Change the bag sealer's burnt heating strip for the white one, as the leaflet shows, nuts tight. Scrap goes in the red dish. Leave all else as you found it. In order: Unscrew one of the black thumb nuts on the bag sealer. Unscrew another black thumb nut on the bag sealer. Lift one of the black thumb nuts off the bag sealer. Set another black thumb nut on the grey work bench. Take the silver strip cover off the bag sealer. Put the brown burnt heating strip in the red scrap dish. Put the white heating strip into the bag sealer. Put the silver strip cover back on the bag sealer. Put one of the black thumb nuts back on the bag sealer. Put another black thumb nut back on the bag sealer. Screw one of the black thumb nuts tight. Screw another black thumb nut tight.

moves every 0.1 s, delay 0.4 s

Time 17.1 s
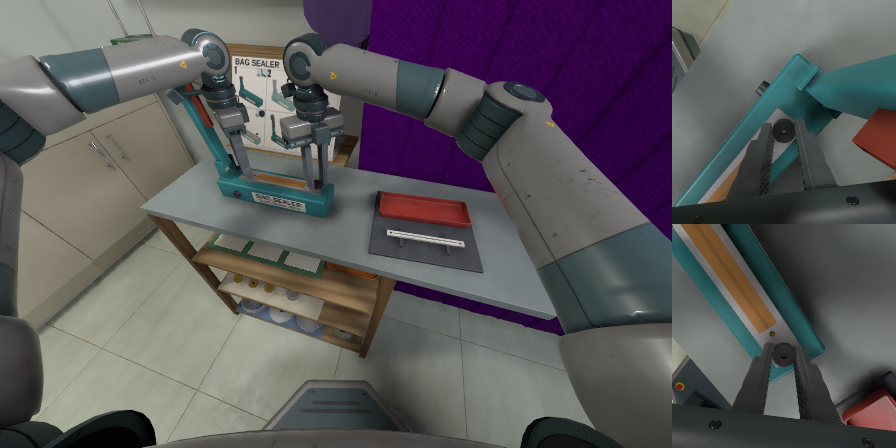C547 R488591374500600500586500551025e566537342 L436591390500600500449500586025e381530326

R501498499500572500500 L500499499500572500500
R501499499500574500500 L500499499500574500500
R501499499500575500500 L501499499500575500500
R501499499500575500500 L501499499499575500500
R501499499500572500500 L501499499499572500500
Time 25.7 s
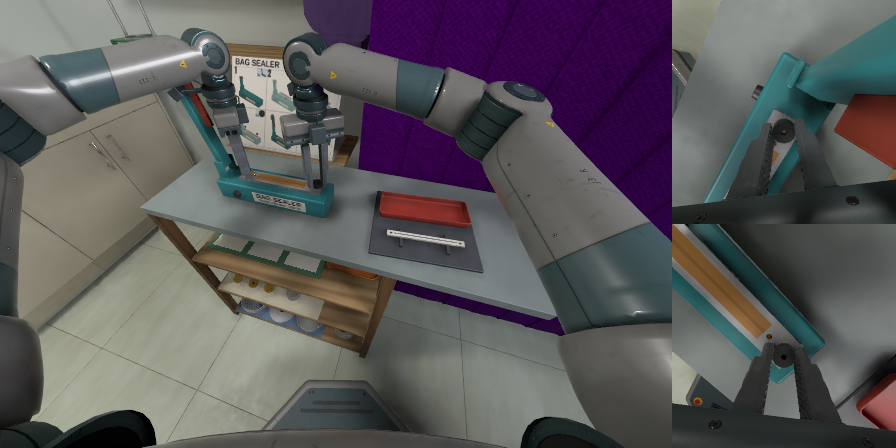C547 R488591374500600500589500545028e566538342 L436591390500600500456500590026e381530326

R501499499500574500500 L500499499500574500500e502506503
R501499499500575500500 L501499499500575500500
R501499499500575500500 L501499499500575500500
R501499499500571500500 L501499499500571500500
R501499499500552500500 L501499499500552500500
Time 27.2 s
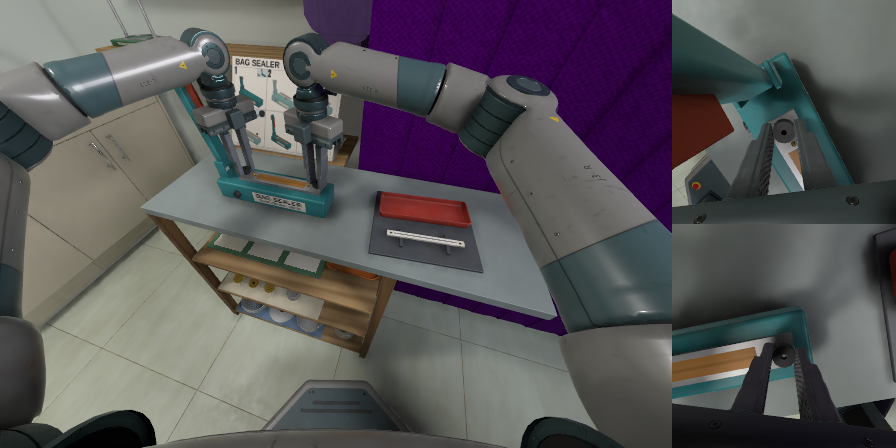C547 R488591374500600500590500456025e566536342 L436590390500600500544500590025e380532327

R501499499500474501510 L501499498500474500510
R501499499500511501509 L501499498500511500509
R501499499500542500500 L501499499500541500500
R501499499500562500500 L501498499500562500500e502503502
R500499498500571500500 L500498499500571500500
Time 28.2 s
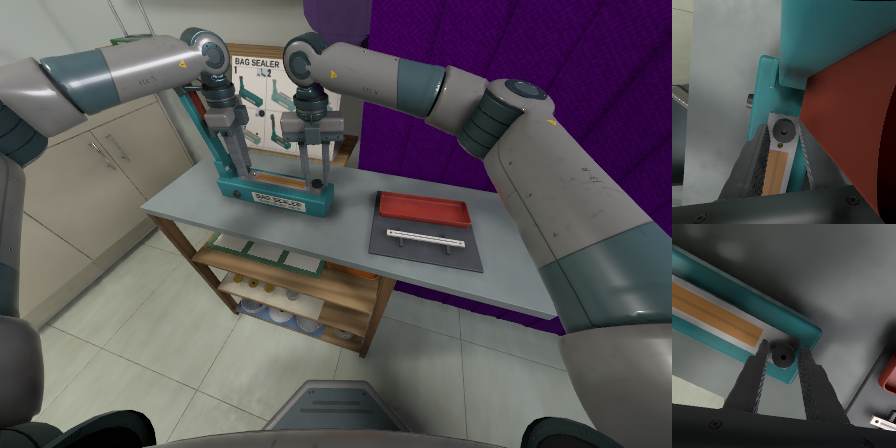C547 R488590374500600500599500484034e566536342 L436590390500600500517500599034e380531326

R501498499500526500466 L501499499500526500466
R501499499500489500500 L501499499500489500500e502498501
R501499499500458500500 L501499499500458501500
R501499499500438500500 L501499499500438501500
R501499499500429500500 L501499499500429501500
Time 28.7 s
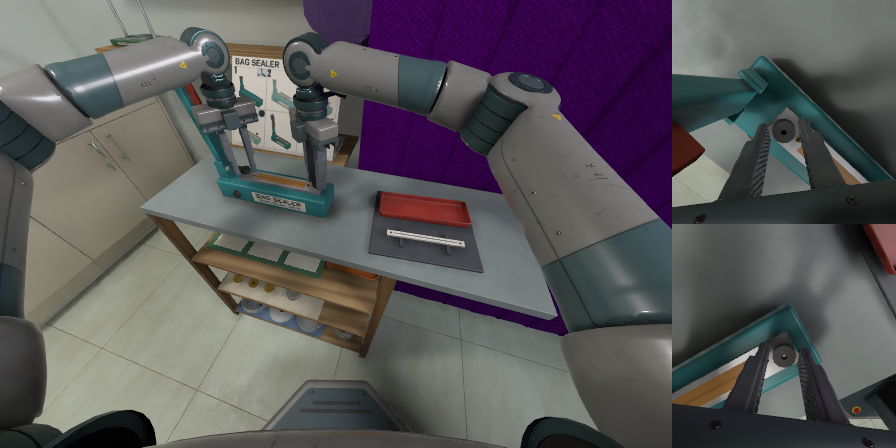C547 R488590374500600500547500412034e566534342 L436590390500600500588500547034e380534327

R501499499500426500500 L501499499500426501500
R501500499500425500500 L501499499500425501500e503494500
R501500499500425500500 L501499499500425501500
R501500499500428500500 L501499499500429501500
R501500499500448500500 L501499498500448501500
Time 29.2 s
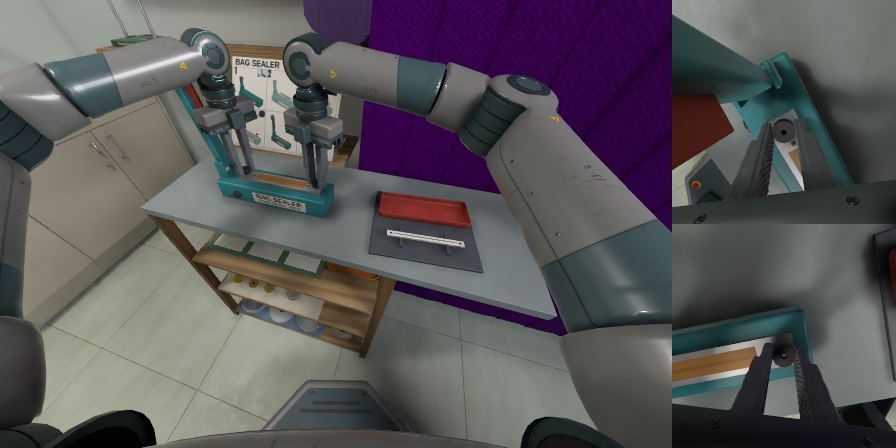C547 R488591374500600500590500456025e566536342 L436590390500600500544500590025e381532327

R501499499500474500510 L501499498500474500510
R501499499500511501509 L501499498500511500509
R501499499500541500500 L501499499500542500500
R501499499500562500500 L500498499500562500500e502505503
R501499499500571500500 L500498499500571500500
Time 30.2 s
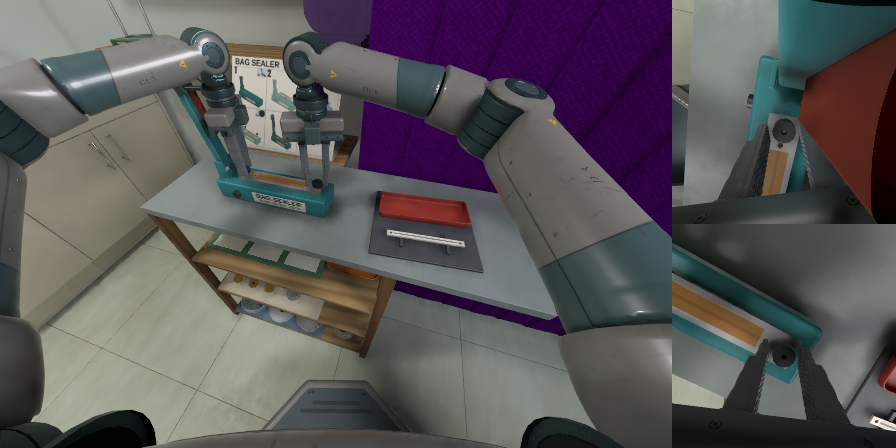C547 R488590374500600500599500484034e566536342 L436590390500600500517500599034e380532327

R501499498500526500466 L501499499500526500466
R501499499500489500500 L501499499500489500500
R501499499500458500500 L501499499500458501500
R501499499500438500500 L501499499500438501500
R501499499500429500500 L501499499500429501500
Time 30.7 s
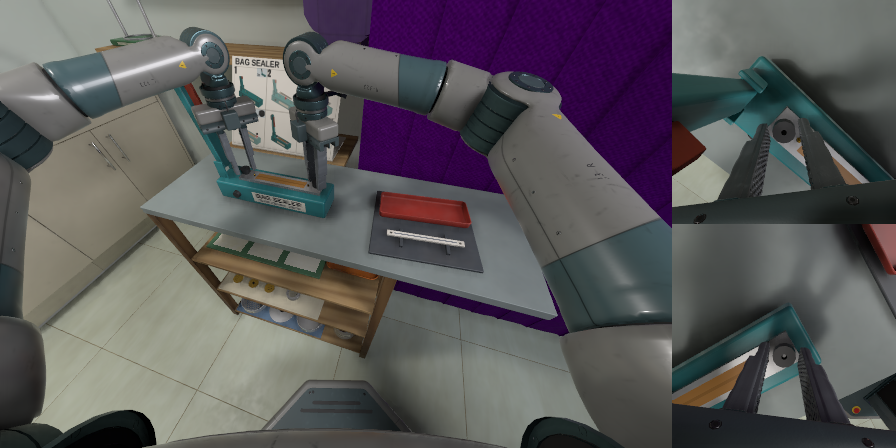C547 R488590374500600500547500412033e566534342 L436590390500600500588500547034e380533327

R501499499500426500500 L501499499500426500500e503494501
R501499499500425500500 L501499499500425500500
R501499499500425500500 L501499499500425501500
R501499499500429500500 L501499499500428501500
R501500499500448500500 L501499498500448501500
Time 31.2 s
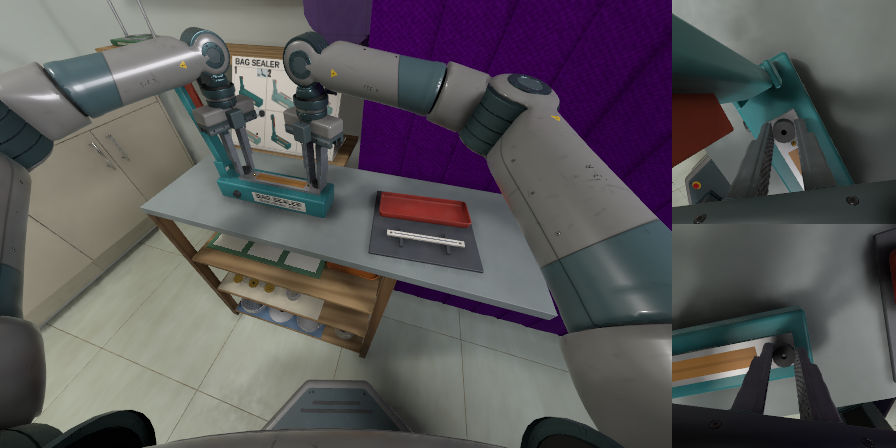C547 R488590374500600500590500456025e566535342 L436590390500600500544500590025e381532327

R501500499500470501500 L501499498500470500500
hold
hold
hold
hold
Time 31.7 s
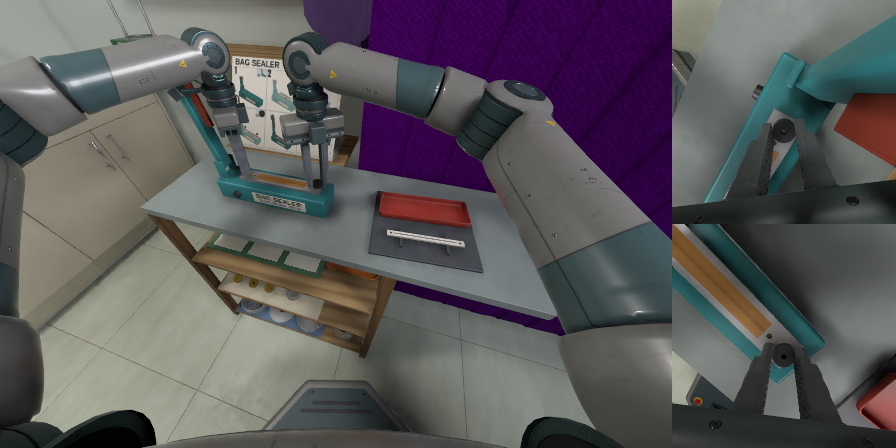C547 R488590374500600500589500545025e565537342 L436590390500600500455500589025e381530326

hold
R501499499500500500500
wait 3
R501499499500524500510e500487498 L501499498500524500510
R501499499500547500509 L501499498500547500509
R501499499500565500500 L500498499500565500500
R501499499500572500500 L500498499500572500500
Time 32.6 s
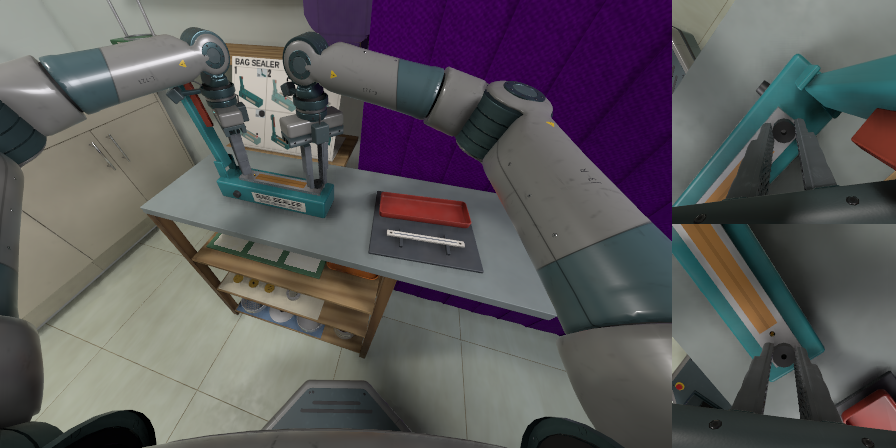C547 R488590374500600500586500551025e565537342 L436590390500600500449500586025e381530326

R501499499500574500500 L500499499500575500500
R501499499500575500500 L501499499500575500500e503504503
R501499499500575500500 L501499499500575500500
R501499499500571500500 L501498499500571500500
R501499499500552500500 L501499499500552500500
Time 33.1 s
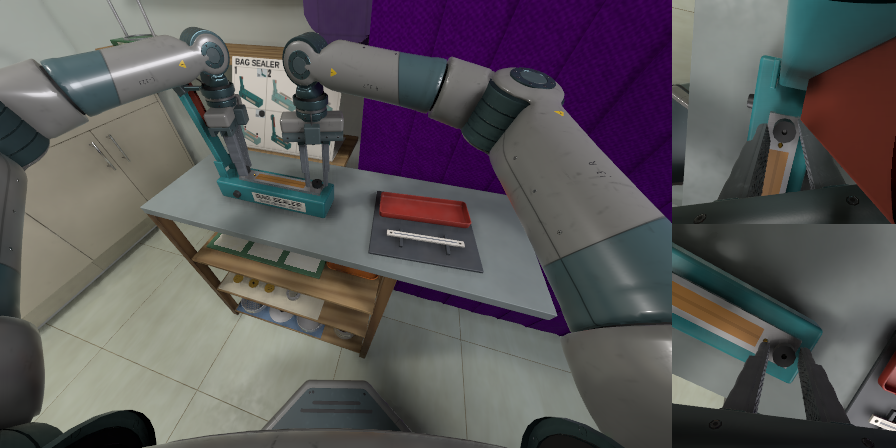C547 R488590374500600500599500484034e566532342 L436590390500600500516500599034e380533327

R501499498500526500466 L501499499500526501466
R501499498500489500500 L501499499500489501500
R501499499500458500500 L501499499500459501500
R501499499500438500500 L501499499500438500500
R501499499500429500500 L501499499500429500500e503494501
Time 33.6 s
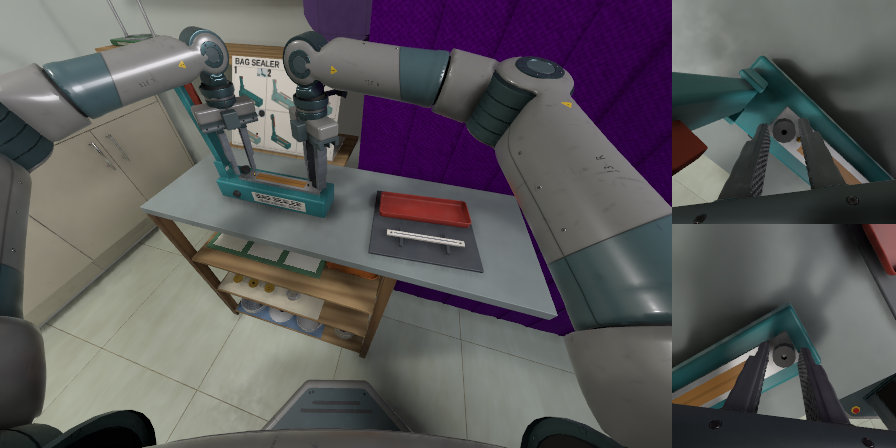C547 R488590374500600500547500412034e566529341 L436590390500600500588500547034e380534327

R501499499500426500500 L501499499500426500500
R501499499500425501500 L501499498500425501500
R501499499500425501500 L501499498500425501500
R501499499500429501500 L501499498500428501500
R501499499500448501500 L501499498500448500500
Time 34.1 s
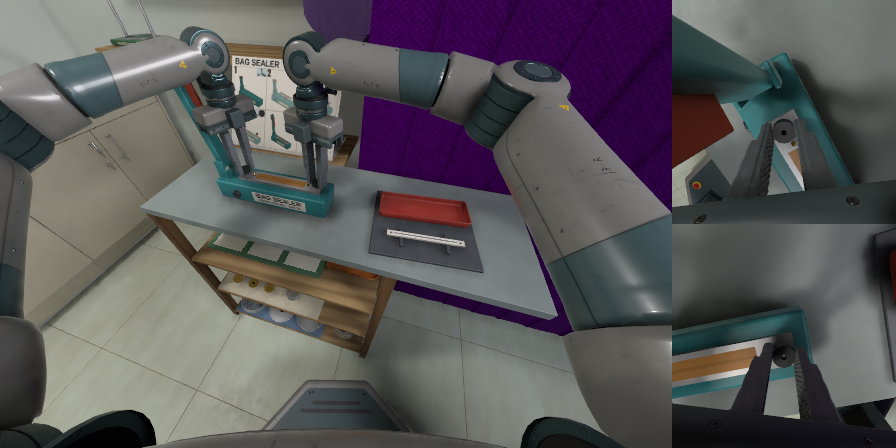C547 R488590374500600500590500456025e566532342 L436590390500600500544500590026e381532327

R501499499500474501510 L501498498500474500510
R501499499500511501509 L501498498500511500508
R501499499500542501500 L501498499500542500500
R501499498500562500500 L501499499500562500500e503504503
R501499498500571500500 L500499499500571500500
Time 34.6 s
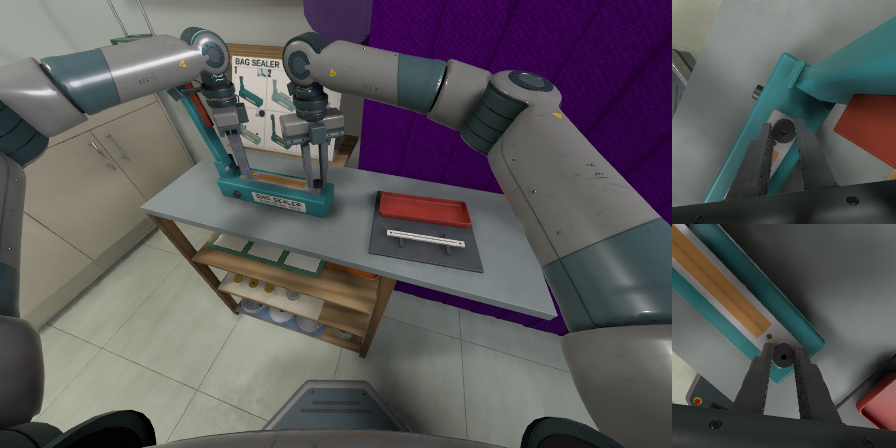C547 R488590374500600500589500545028e566534342 L436590390500600500455500590031e381531326

R501499499500574500500e498492499 L500499499500574500500
R500498499500575500500 L501499499500575500500
R500498499500575500500 L501499499500575500500
R501499499500571500500 L501499499500571500500
R501499499500552500500 L501499499500552500500
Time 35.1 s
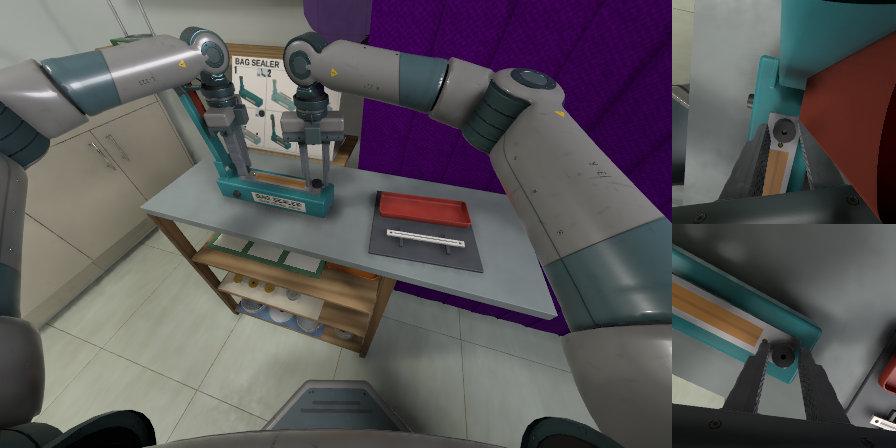C547 R488590374500600500599500484034e566532342 L436590390500600500517500599034e380532327

R501499499500526500466 L501499499500526500466
R501499499500489500500 L501499499500489501500
R501499499500458500500 L501498499500458501500e503495501
R501499499500438500500 L501498499500438500500
R501499499500429500500 L501499499500429500500
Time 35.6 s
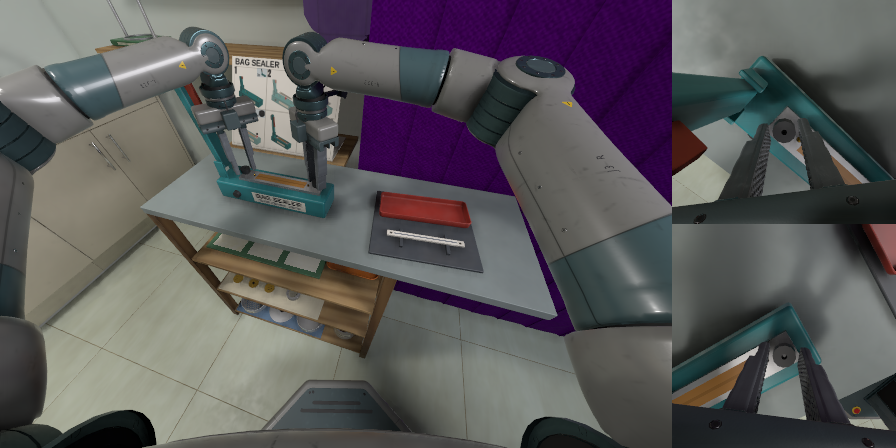C547 R488590374500600500547500412034e566529341 L436590390500600500588500547034e380534327

R501499499500426500500 L501499499500426501500
R501499499500425500500 L501499499500425501500
R501499499500425500500 L501499499500425501500e503493500
R501499499500428500500 L500499498500429501500
R501499499500448500500 L500499498500448501500
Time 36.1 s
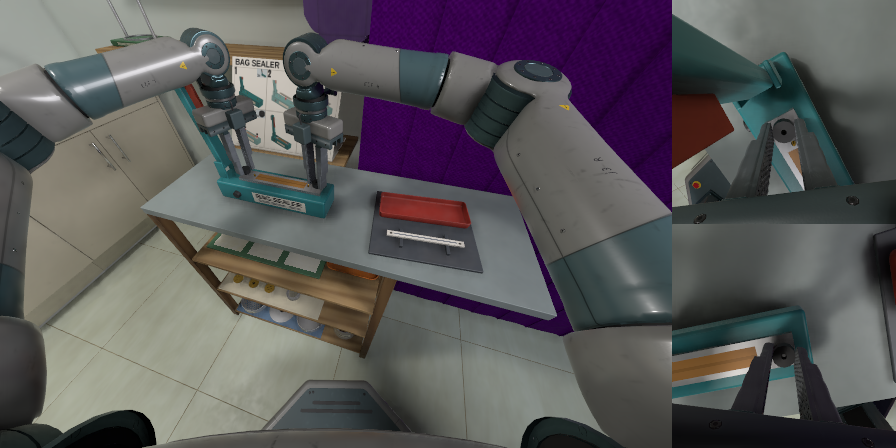C547 R488591374500600500590500456025e566532341 L436590390500600500544500590026e381533327

R501499499500474500510 L500499498500474501510
R501499499500511500509 L501499498500511500508
R501499499500542500500 L501498499500541500500
R501499499500562500500 L501498499500562500500
R501499499500571500500 L501498499500571500500
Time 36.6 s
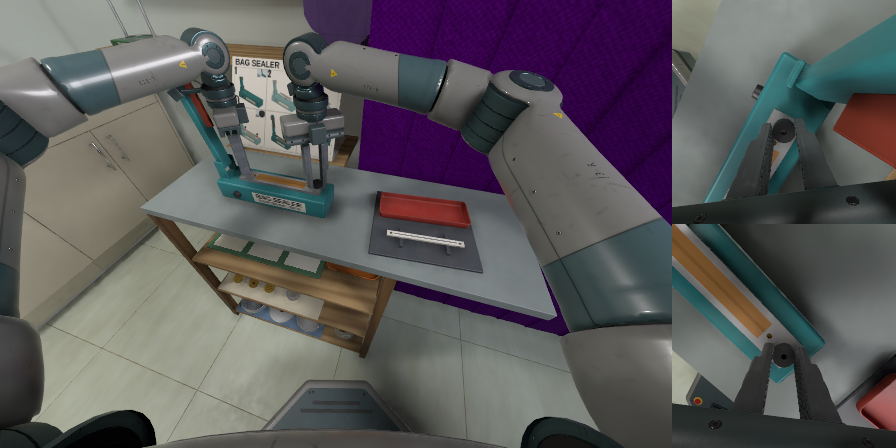C547 R488591374500600500589500545028e566534342 L436590390500600500456500590026e381531326

R501499499500574500500 L501499499500574500500e503505503
R501499498500575500500 L501499499500575500500
R501499498500575500500 L501499499500575500500
R501498499500571500500 L501499499500571500500
R501499499500552500500 L501499499500552500500
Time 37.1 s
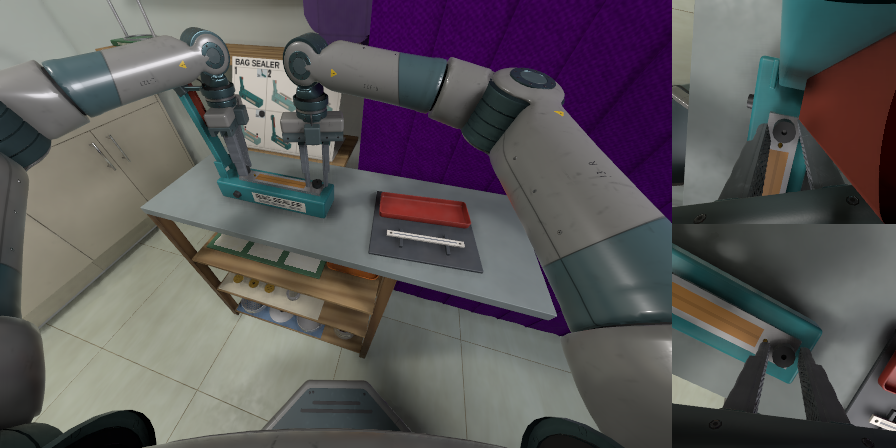C547 R488591374500600500599500484034e566532342 L436590390500600500517500599034e380533327

R501499499500526500466 L500498499500526500466
R501499499500489500500 L500499499500489501500
R501498499500458500500 L501499499500458501500e504496502
R501498499500438500500 L501499499500438501500
R501499499500429500500 L501499499500429500500
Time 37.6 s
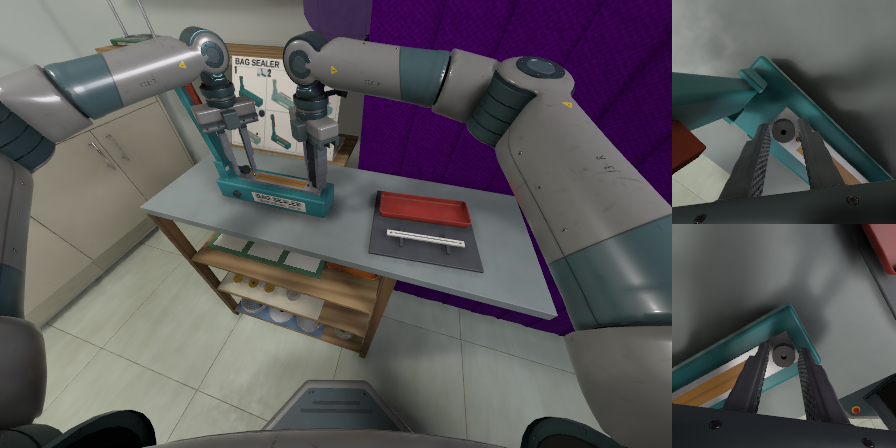C547 R488590374500600500547500412034e566529341 L436590390500600500588500547034e380534327

R501499499500426500500 L501499499500426500500
R501499499500425500500 L501499499500425501500
R501499499500425501500 L501499498500425501500e504492501
R501499499500429501500 L501499498500429501500
R501499499500448501500 L501499498500448500500
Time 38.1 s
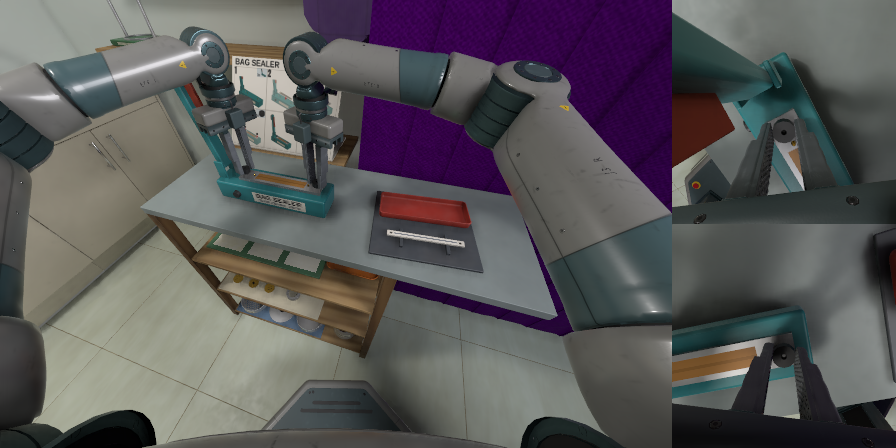C547 R488590374500600500590500456025e566532342 L436590390500600500544500590026e380533327

R501498499500474500510 L501499498500474500510
R501498499500511500509 L501499498500511500508
R501498499500542500500 L501499499500542500500
R501499499500562501500 L501498499500562500500
R501500499500571500500 L500498499500571500500
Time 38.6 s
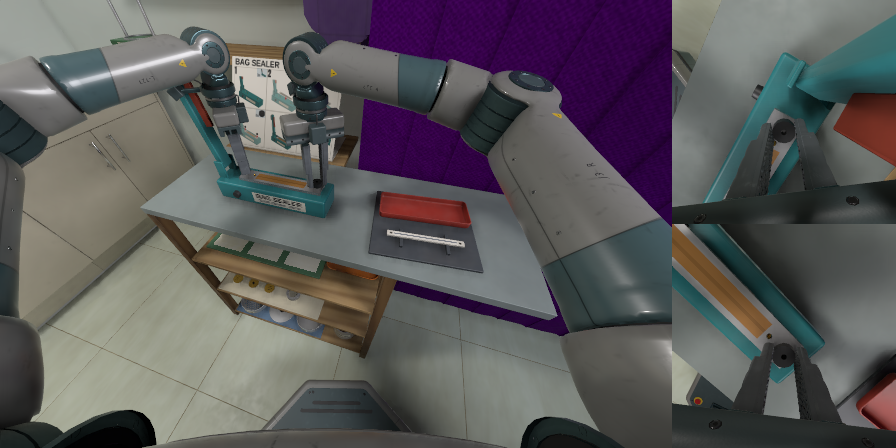C547 R488590374500600500589500545025e566534342 L436590390500600500456500590026e381530326

R501499499500574500500 L500499499500574500500
R500499498500575500500 L501499499500575500500e503504503
R500499498500575500500 L501499499500575500500
R501499499500571500500 L501498499500571500500
R502499499500552500500 L501498499500552501500
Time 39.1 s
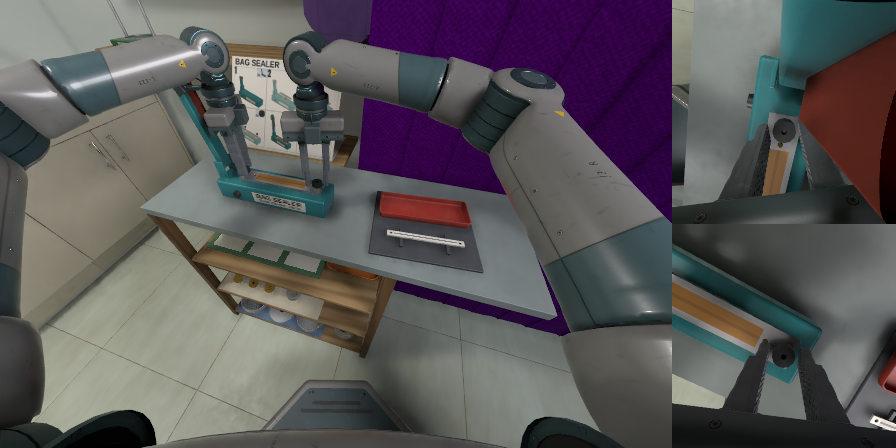C547 R488590374500600500599500484034e566532342 L436590390500600500517500599034e380533327

R501499499
R501499499500512500500 L501499499500512501500
hold
hold
hold
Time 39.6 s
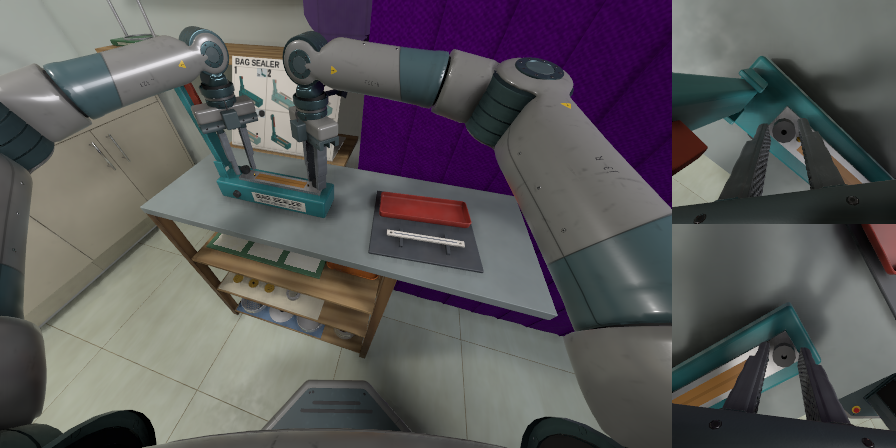C547 R488590374500600500547500412034e566530341 L436590390500600500589500547034e381534327

hold
R501499499500477500466 L501499499500477500466
R501499499500453500500 L501499499500453500500
R501499499500435500500 L501499499500435500500
R501499499500428500500 L501499499501428500500e502496501
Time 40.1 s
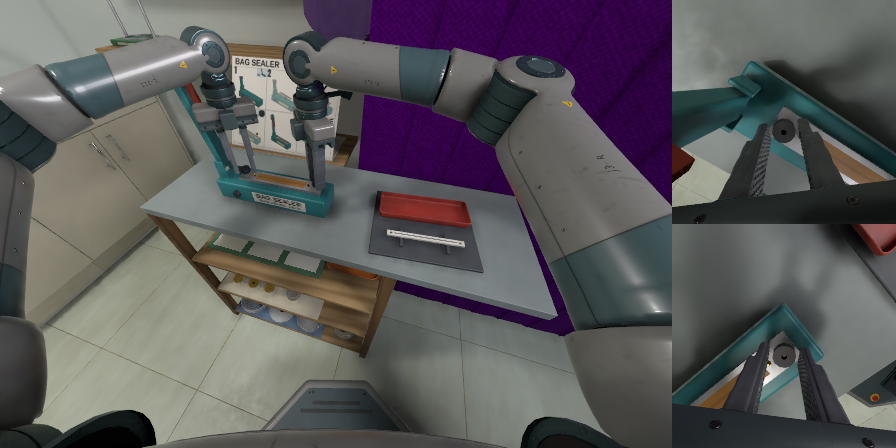C547 R488590374500600500541500409034e566529341 L436590390499600500591501541034e381534327

R501499499500426500500 L501499499501426500500
R501499499500425501500 L501499499501425500500
R501499499500425501500 L501499499501425500500e502494500
R501499499500429501500 L501499499501429500500
R501499499500448501500 L501499498501448501500
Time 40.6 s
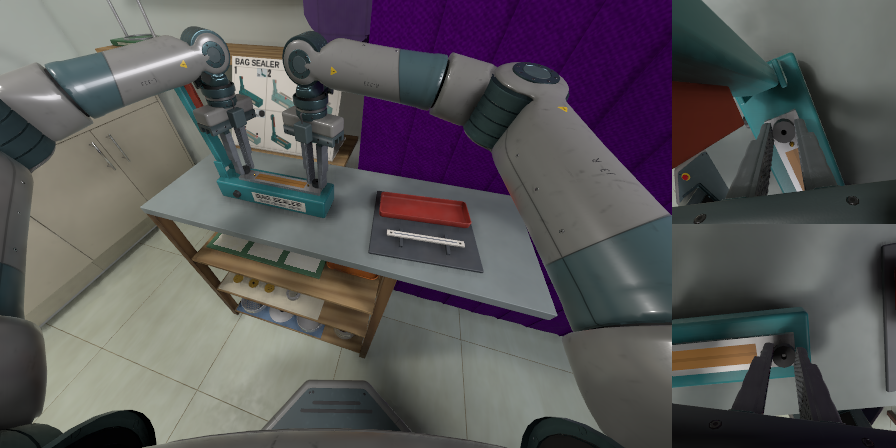C547 R488590374500600500594500466025e566532342 L436590390500600499534501594026e381533327

R501499499500474501510 L501499498501474501510
R501499499500511501509 L501499498500511501508
R501499499500542500500 L501499498500542500500
R501499498500562500500 L500498499500562500500
R500499498500571500500 L500498499500571500500
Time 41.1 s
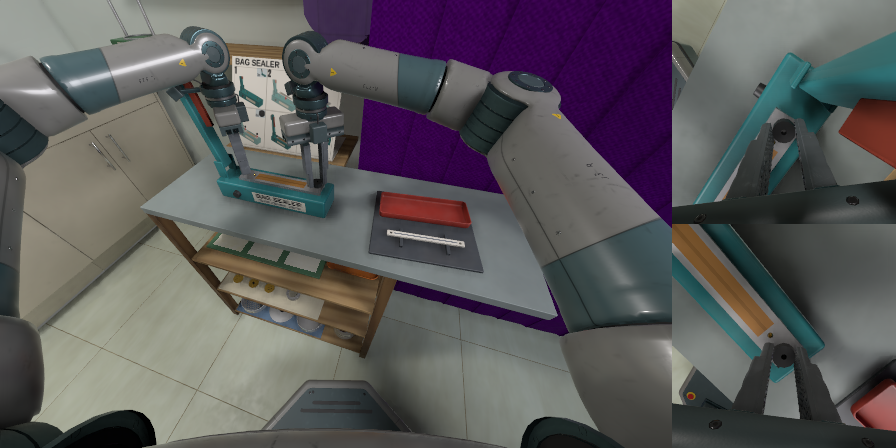C547 R488590374500600500588500547031e566534342 L436590390500600499453500588026e381530326

R501499499500574500500 L500499499500574500500e502506503
R501499499500575500500 L501499499500575500500
R501499499500575500500 L501499499500575500500
R501499499500571500500e499490498 L501499499500571500500
R501499499500552500500 L501499499500552500500
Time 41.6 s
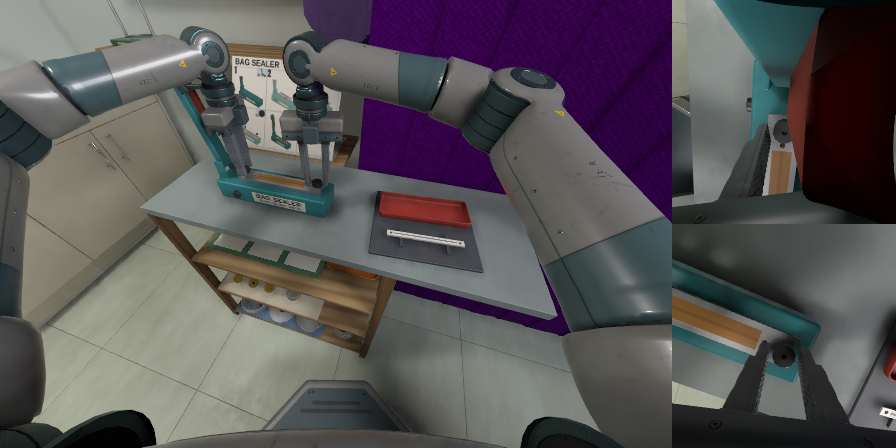C547 R488590374500600500596500473034e566532342 L436590390500600500527500596034e381533327

R501499499500526500466 L501499499499526500466
R501499498500489500500 L501499499500489500500e503498502
R501498499500458500500 L501498499500458500500
R501499499500438500500 L501498499500438500500
R501499499500429500500 L501498499500429501500
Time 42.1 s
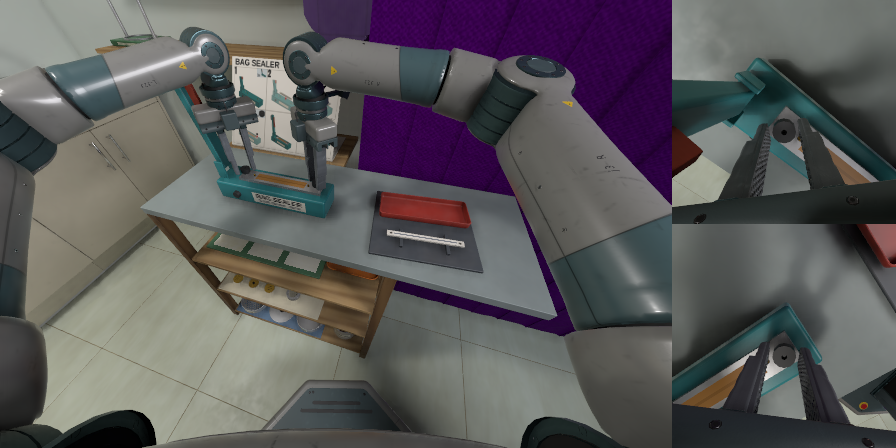C547 R488590374500600500545500411029e566529341 L436590390500600500589500545026e380535327

R501499499500426500500 L501498499500426501500e503494500
R501499499500425500500 L501499499500425501500
R501499499500425501500 L501499499500425501500
R501499499500428501500 L500499498500428501500
R501499499500448501500 L500498498500448501500
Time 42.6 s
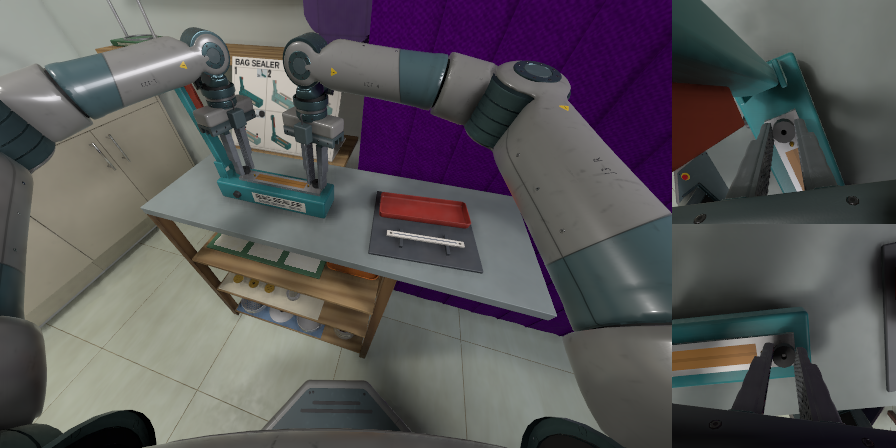C547 R488591374500600500594500466025e566531341 L436590390500600500535500594026e381533327

R501498499500474500510 L500498498500474501510
R501498499500511500509 L501498499500511500508
R501499499500542500500 L501498499500542500500
R501499499500562501500 L501499499500562500500e502504502
R501499499500571500500 L501499499500571500500
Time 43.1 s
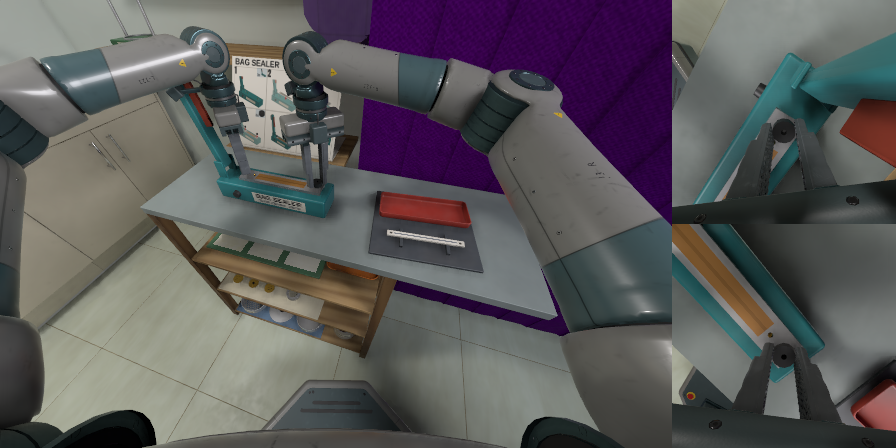C547 R488590374500600500588500547035e566534342 L436590390500600499453500588036e381531327

R501499499500574500500 L501499499500574500500
R500499498500575500500 L501499499500575500500
R500499498500575500500 L501499499500575500500
R501499499500571500500 L501499499499571500500
R501499499500552500500 L501498499500552500500e503502503
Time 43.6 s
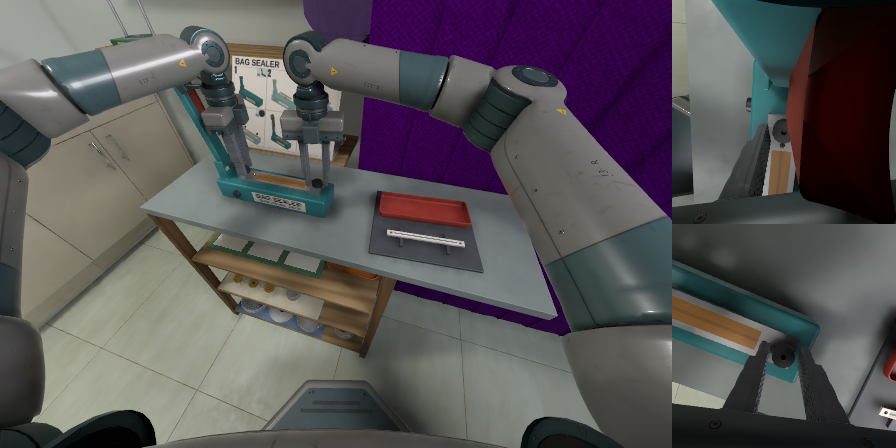C547 R488590374500600500596500474034e566532341 L436590390499600500527500596034e381532327

R501499499500526500466 L501499499500526500466
R501499499500489500500 L501499499500489500500
R501499499500458500500 L501499498500458500500
R501499499500438500500 L501499499500438500500
R501499499500429500500 L501499499500429501500
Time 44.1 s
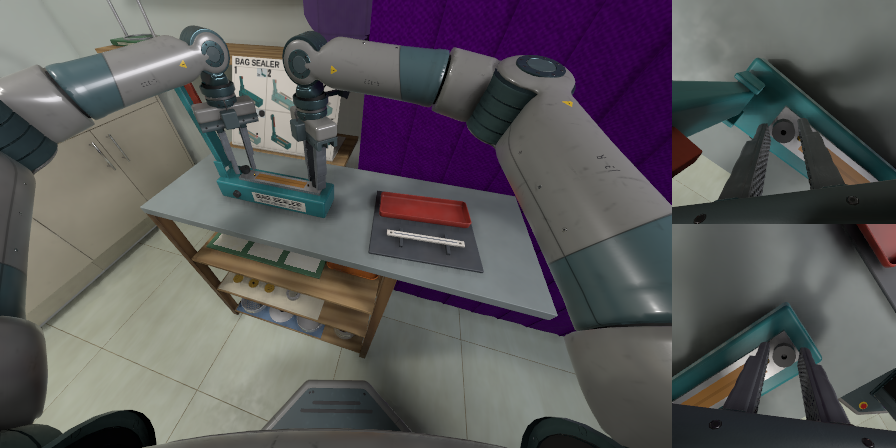C547 R488590374500600500545500411032e566529341 L436590390500600500589500545028e381534327

R501499499500426500500 L501499499500426501500e503493500
R501499499500429501500 L501499499501429501500
R501499499500448501500 L501499499501448500500
hold
R501498499501488500500 L501498499500488500500
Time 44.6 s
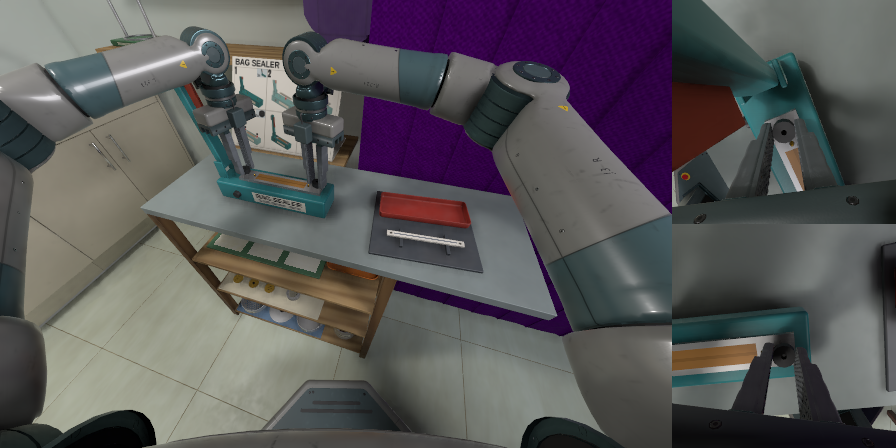C547 R488590374500600500594500466025e566532342 L436590390499600499534501594026e381533327

R501497499 L501497499500496500500
hold
R501497499
hold
hold
